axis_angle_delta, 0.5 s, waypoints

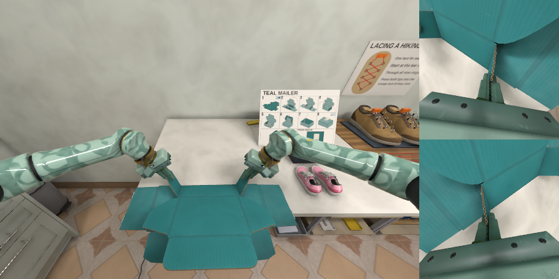R 519 -140 917, 6 44 -89, 21 87 44, 3. L 515 150 923, 5 -44 -90, -23 87 -44, 3. Base. Head 0 38. Camera 148 0 1395, 79 0 -61, 0 -100 0

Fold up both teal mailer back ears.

right position: 0.7 -2.1 -1.4; rotation: 0.52 0.61 -0.60 49.3; gripper: 0.0
left position: 0.8 2.2 -1.4; rotation: -0.53 0.60 0.60 48.8; gripper: 0.0
base: 0.0 0.0 0.0
head: 0.1 0.1
